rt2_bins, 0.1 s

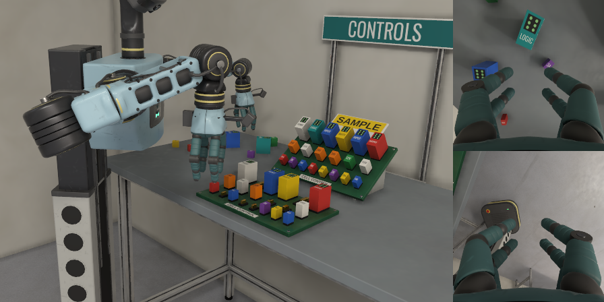R 297 -384 223, 0 0 -100, -10 -99 0, 36, tips 18 -26 131, 19 26 131, -19 26 131, -19 -26 131. L 362 481 116, 10 5 -99, 35 -94 -1, 44, tips 19 30 131, 19 -30 131, -19 -30 131, -19 30 131. Base. Camera 379 -1309 541, -5 96 -28, 100 6 2

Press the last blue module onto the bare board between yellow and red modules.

0 128 128 128 128 128 128 174 128 128 128 128 128 128 128 128 128 128 128 128 119 145 125 125 133 123 153 128 128 128 128 128 128 128 128 128 128 128 128 128 128 128
